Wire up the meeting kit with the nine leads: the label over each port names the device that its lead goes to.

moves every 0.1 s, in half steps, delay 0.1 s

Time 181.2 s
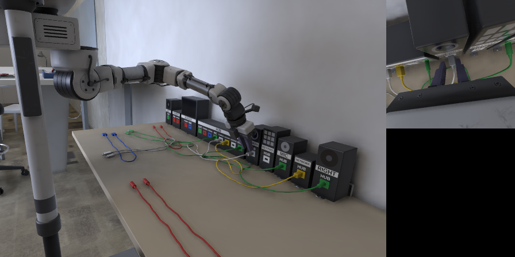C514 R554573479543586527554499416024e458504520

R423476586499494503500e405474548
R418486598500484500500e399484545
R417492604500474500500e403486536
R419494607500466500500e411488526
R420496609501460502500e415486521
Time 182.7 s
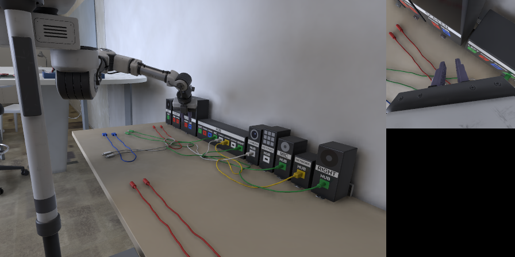C514 R490568560505587549600500491024e398497532

R420504604501458502500e473506497
R420504604501458502500e478512499
R420508604500464500500e481514499
R420512604500472500500e481516499
R430518594500480500500e487520501
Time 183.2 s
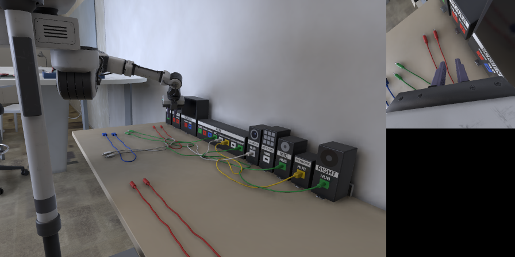C514 R468570588487587547597500526024e392500532

R446528578e489524502
R464536553e494520501
R481538527
R496528509
hold
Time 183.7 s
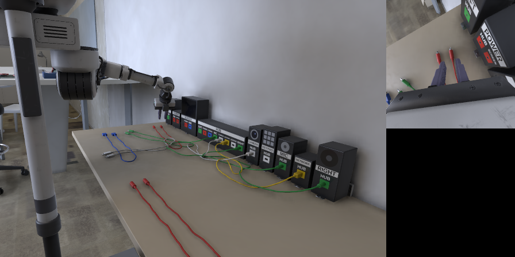C514 R457578603484587546595500532024e390506532

hold
hold
R500500500
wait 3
R498510508
R495520519
R492532526503500501500
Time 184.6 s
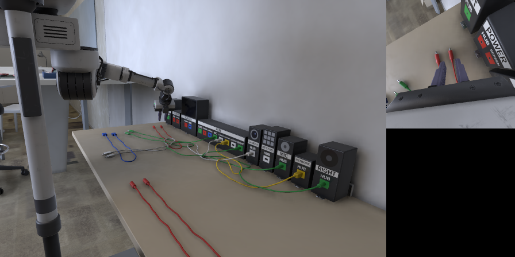C514 R457580604484587547595500532024e391507533

R493538525
R497538518502502499500
R497534511
R499526505
R499518503e505506501
